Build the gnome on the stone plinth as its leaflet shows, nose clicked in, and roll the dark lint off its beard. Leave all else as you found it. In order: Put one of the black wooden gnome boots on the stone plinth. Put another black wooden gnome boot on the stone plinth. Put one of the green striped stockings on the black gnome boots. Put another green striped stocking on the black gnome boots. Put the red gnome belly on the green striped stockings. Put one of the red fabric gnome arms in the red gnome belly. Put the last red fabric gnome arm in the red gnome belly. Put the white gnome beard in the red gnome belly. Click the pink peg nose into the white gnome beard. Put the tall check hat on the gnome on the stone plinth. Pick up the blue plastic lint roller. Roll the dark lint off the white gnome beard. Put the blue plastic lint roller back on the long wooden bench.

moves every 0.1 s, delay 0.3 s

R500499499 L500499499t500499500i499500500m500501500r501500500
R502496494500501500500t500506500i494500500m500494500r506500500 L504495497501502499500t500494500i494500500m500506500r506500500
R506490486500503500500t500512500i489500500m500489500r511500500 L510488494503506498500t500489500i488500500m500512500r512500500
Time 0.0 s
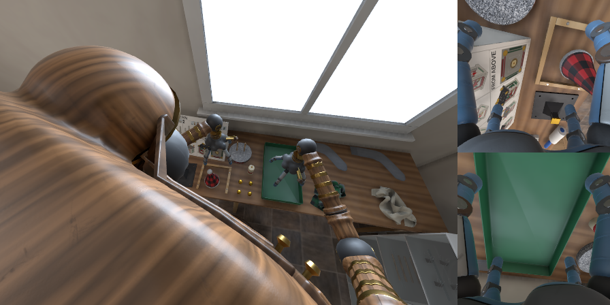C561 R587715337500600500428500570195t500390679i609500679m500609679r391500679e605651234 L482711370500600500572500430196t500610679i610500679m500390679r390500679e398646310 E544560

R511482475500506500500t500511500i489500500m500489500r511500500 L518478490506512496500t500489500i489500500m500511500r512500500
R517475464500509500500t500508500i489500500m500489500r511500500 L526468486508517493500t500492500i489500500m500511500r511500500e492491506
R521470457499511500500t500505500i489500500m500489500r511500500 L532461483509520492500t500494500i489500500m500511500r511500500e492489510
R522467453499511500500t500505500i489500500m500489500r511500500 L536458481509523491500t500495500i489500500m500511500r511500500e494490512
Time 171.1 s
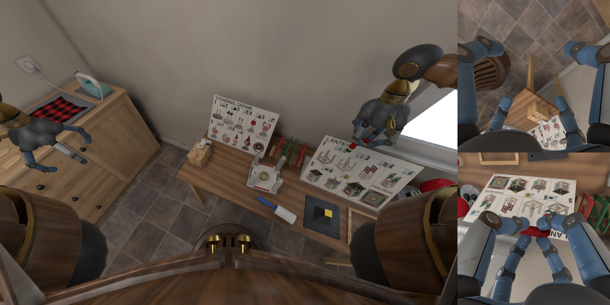C557 R637617337523597489467518593024t500477677i522499677m499521677r480500678e667533253 L338630332500600500411500545130t500575679i574500679m500426679r425500679e328568228 E500557

R562499486501501500500t499508496i487508493e501506476
R562500486t499508496e501507480
R563500487t499508496e500505485
R562500487t499508496e500505489
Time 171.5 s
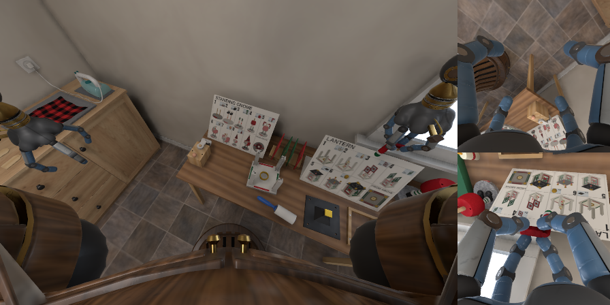C557 R665616332523597489467518593024t500477677i522499677m499520677r481500678e668534238 L338630332500600500411500545130t500575679i574500679m500426679r425500679e328568228 E500557

R562499487t499508496e501507493
R562499487t499508496e501506496
R562500487t499508496e502508502
R562499488501500499500t499508496m509490494e502508505
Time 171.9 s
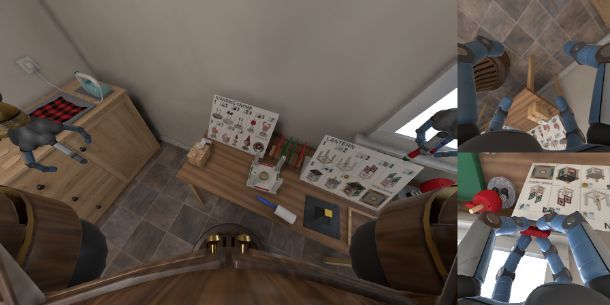C557 R693617326522597489467517593024t500477677i522499677m499521677r481500678e668537230 L338630332500600500411500545130t500575679i574500679m500426679r425500679e327568229 E500557

R562500488t499508496e503509510
R560508488t499508496e504513515
R555519489t499508496m509490495e504518516
R540536493t499508496e505525516
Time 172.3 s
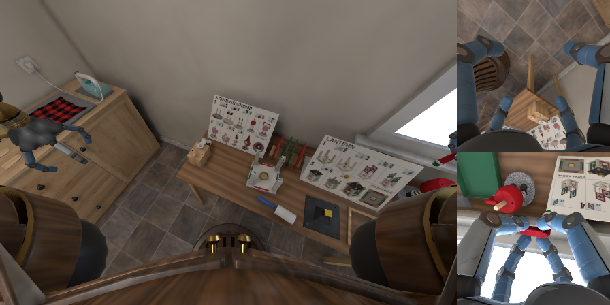C557 R720617320521597490467517593024t500477677i522499677m499521677r481500678e669541229 L338630332500600500411500545130t500575679i574500679m500426679r425500679e327568229 E500557

R523550496t499508496e504531510
R509555499t498508496e503531506
R501550501t498508496e502526505
R498538502500500499500t498508496
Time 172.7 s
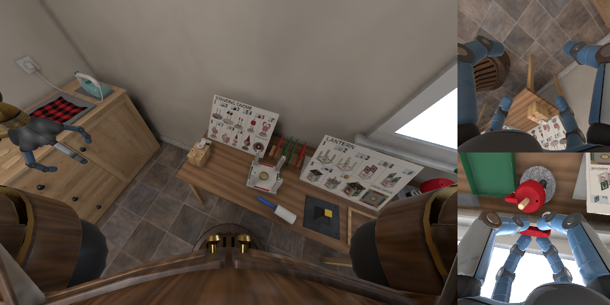C557 R744626315520597490467517593024t500477677i522499677m499521677r481500678e671549236 L338630332500600500411500545130t500575679i574500679m500426679r425500679e327568229 E500557

R497525501t498508496
R498511500t498508496
R498502500t499505498i492507496m506494497r507495497
Rt499505498
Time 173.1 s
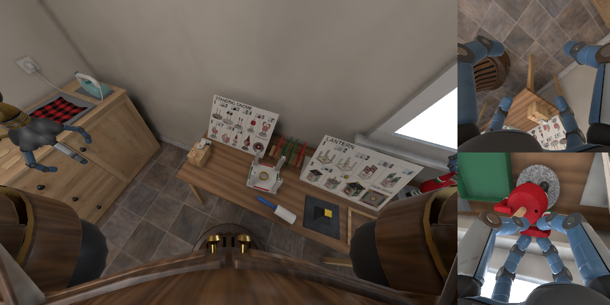C557 R746648314521597489467517593024t500477677i522499677m499521677r481500678e671561238 L338630332500600500411500545130t500575679i574500679m500426679r425500679e327568229 E500557

Rt499505498
R499501499t499505498
R499509499500498500500
R498517499500496500500
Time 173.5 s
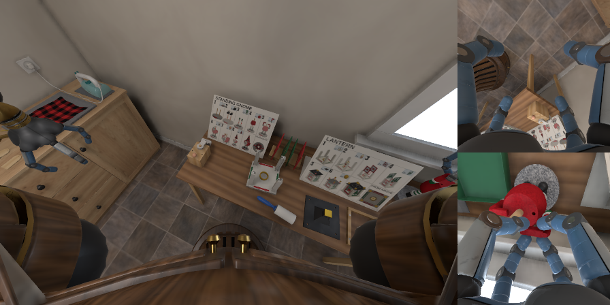C557 R746651315522597490467517593025t500477677i522499677m499521677r480500678e671563238 L338630332500600500411500545130t500575679i574500679m500426679r425500679e327568229 E500557

R498519499500496500500
R499516498499496500500
R499513498
R498510499e500503503
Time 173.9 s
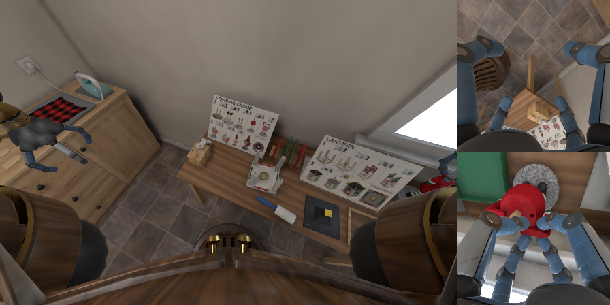C557 R746655315522597490465517592025t500477678i522499677m499521677r480500678e671566238 L338630332500600500411500545130t500575679i574500679m500426679r425500679e327568229 E500557

R499509499
R499508500
R499508499
R499506499
